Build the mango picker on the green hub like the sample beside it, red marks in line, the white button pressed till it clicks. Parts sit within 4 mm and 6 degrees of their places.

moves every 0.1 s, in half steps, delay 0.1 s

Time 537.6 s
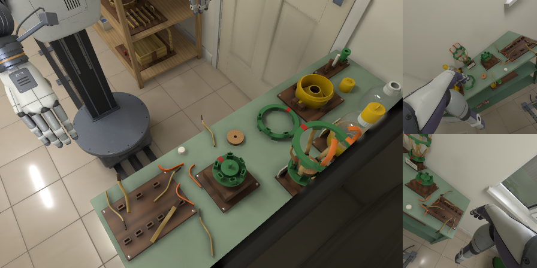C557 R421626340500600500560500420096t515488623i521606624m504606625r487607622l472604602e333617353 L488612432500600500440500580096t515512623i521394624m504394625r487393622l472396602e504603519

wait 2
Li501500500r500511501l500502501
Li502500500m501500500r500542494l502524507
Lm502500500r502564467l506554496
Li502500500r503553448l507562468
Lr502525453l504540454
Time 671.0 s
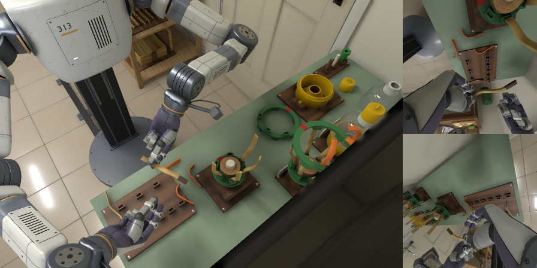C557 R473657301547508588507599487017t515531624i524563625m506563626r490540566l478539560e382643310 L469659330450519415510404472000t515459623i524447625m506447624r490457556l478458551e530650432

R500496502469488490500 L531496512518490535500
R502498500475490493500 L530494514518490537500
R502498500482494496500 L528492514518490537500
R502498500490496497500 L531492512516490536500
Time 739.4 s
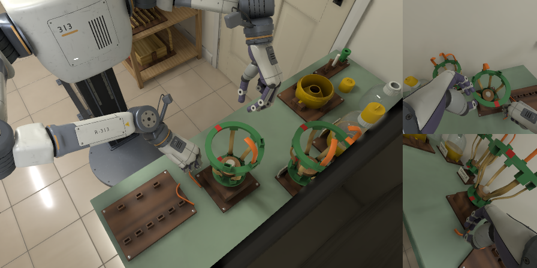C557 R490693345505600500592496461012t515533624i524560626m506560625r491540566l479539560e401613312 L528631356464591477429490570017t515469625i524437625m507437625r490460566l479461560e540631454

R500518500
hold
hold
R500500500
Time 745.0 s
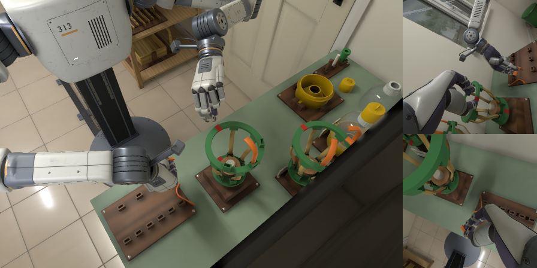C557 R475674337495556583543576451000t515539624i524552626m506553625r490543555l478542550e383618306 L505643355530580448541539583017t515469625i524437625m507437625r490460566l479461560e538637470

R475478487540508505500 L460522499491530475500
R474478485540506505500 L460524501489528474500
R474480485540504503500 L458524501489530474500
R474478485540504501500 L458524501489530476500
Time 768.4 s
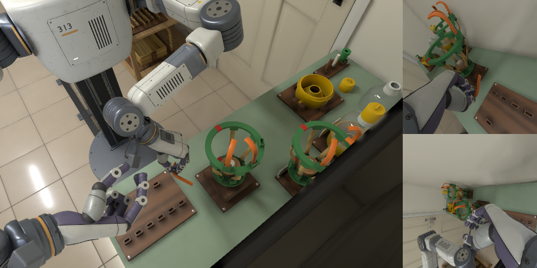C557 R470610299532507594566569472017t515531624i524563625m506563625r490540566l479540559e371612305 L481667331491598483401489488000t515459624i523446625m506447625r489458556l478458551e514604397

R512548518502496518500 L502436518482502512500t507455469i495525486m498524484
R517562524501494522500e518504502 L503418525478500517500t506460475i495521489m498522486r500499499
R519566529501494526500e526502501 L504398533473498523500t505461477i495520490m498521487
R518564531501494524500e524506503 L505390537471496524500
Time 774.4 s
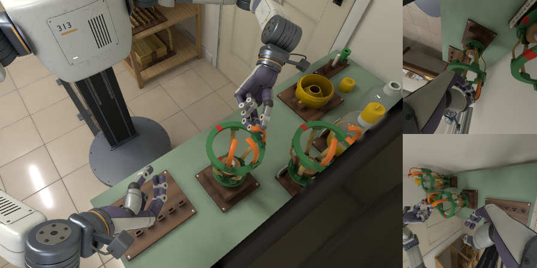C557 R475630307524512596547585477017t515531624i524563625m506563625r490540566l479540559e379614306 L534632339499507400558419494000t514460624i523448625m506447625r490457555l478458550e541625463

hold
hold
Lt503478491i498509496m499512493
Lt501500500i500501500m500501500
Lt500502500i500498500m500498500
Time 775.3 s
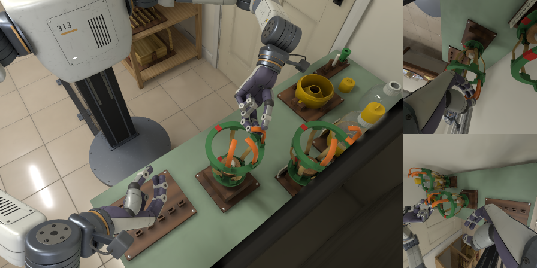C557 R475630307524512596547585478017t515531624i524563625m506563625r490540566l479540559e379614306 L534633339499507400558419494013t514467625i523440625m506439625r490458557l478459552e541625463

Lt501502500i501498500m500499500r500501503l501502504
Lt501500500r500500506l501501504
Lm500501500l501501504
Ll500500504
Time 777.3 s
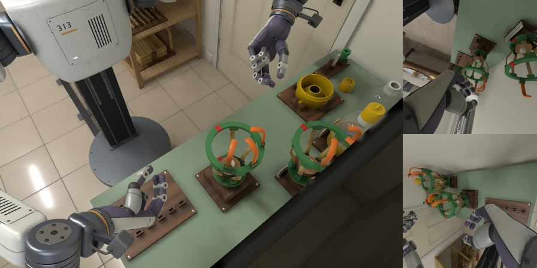C557 R475630307524512596547585478017t515531624i524563625m506563625r490540566l479540559e379614306 L542617364499506400558419494016t515469625i524437625m506438625r490460566l479461559e537620483

hold
hold
hold
hold
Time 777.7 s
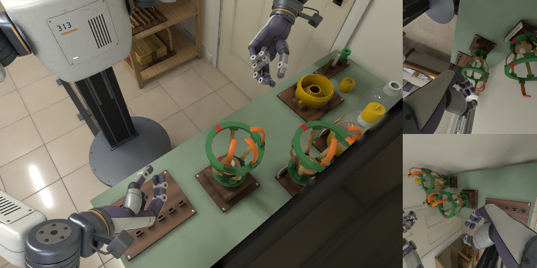C557 R475630307524512596547585477017t515531624i524563625m506563625r490540566l479540559e379614306 L542618364499507400558419494016t515469625i524437625m506438625r490460566l479461559e537620483

hold
hold
hold
hold
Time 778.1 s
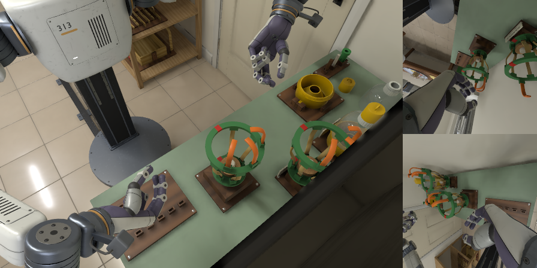C557 R475630307524512596547585477017t515531624i524563625m506563625r490540566l479540559e379614306 L542618364499507400558419494016t515469625i524437625m506438625r490460566l479461560e537620483

done
